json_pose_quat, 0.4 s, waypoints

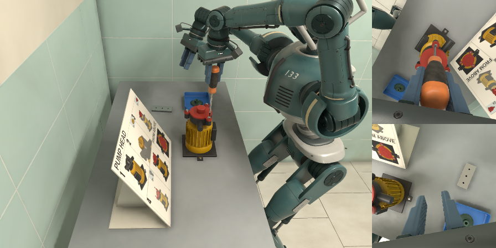R 404 -288 278, 39 15 -91, 35 -94 -1, 24. L 360 -27 345, 1 -8 -100, 97 24 -1, 29. Base. Camera 644 824 808, -18 -78 -59, -98 20 3
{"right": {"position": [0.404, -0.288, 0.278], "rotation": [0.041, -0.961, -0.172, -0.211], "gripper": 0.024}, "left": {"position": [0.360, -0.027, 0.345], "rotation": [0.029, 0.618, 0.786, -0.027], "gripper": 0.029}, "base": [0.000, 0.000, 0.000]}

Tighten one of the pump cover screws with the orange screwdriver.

{"left": {"position": [0.360, -0.026, 0.334], "rotation": [0.029, 0.660, 0.750, -0.026], "gripper": 0.000}}
